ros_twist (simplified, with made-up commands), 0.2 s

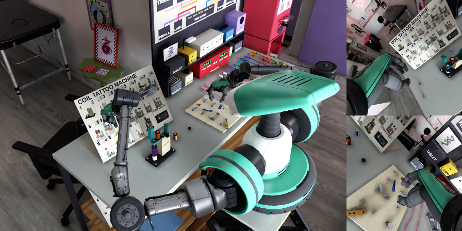R 450 -340 993, 4 1 -100, 97 26 4, 31, tips 15 24 124, 24 69 125, 6 70 125, -10 40 66, -21 39 60. L 469 253 1198, 0 0 -100, -98 18 0, 21, tips 15 -29 124, 24 -65 125, 6 -65 126, -10 -40 66, -21 -40 59. Base. Camera -227 744 1950, 51 -57 -65, -74 -67 0

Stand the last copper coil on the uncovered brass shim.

right_twist: {linear: {x: 0.000, y: 0.000, z: 0.000}, angular: {x: 0.00, y: 0.00, z: 0.00}}
right_gripper: {position: 0.031}
right_thumb: {thumb_x: 0.000, thumb_y: 0.000, thumb_z: 0.000}
right_index: {index_x: 0.000, index_y: 0.000, index_z: 0.000}
right_middle: {middle_x: 0.000, middle_y: 0.000, middle_z: 0.000}
right_ring: {ring_x: 0.000, ring_y: 0.000, ring_z: 0.000}
right_little: {little_x: 0.000, little_y: 0.000, little_z: 0.000}
left_twist: {linear: {x: 0.000, y: 0.000, z: 0.000}, angular: {x: 0.00, y: 0.00, z: 0.00}}
left_gripper: {position: 0.022}
left_thumb: {thumb_x: 0.000, thumb_y: 0.000, thumb_z: 0.000}
left_index: {index_x: 0.000, index_y: 0.000, index_z: 0.000}
left_middle: {middle_x: 0.000, middle_y: 0.000, middle_z: 0.000}
left_ring: {ring_x: 0.000, ring_y: 0.000, ring_z: 0.000}
left_little: {little_x: 0.000, little_y: 0.000, little_z: 0.000}
cmd_vel: {linear: {x: -0.019, y: 0.005}, angular: {z: 0.14}}
